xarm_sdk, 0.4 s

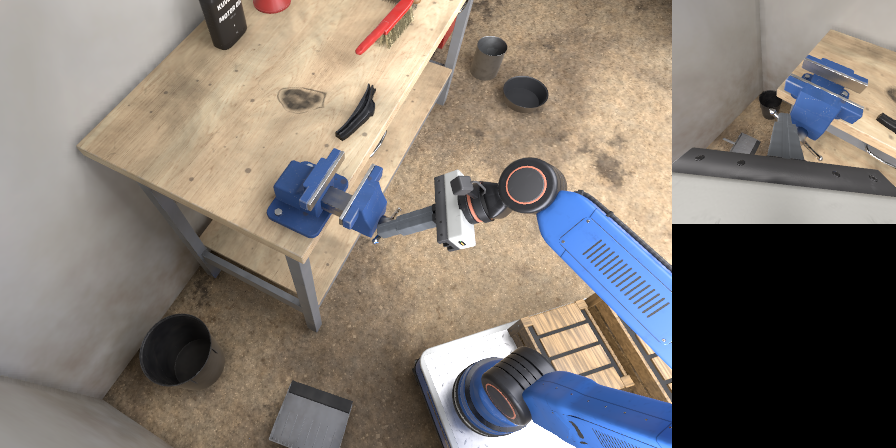R 540 -388 90, 73 -28 -62, -35 -94 1, 0. Camera 723 -45 825, -12 -46 -88, -96 29 -3
arm.set_servo_cartesian([539.5, -388.1, 89.6, 179.3, -51.7, -20.1])
arm.set_gripper_position(0)

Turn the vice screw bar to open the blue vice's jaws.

arm.set_servo_cartesian([542.3, -385.3, 88.4, 180.2, -52.3, -20.3])
arm.set_gripper_position(3)
